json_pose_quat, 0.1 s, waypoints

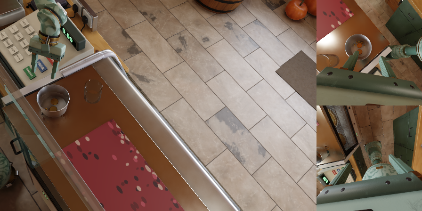R 346 42 284, 0 0 -100, 0 -100 0, 110. L 311 438 170, 28 -38 -88, -80 -60 1, 60. Camera 941 145 1184, -25 47 -85, 62 74 23
{"right": {"position": [0.346, 0.042, 0.284], "rotation": [0.001, -1.000, 0.001, 0.001], "gripper": 0.110}, "left": {"position": [0.311, 0.438, 0.170], "rotation": [0.110, 0.870, -0.431, 0.213], "gripper": 0.060}}

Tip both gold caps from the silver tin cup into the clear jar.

{"right": {"position": [0.346, 0.041, 0.284]}, "left": {"position": [0.311, 0.432, 0.135], "rotation": [0.137, 0.787, -0.539, 0.266]}}
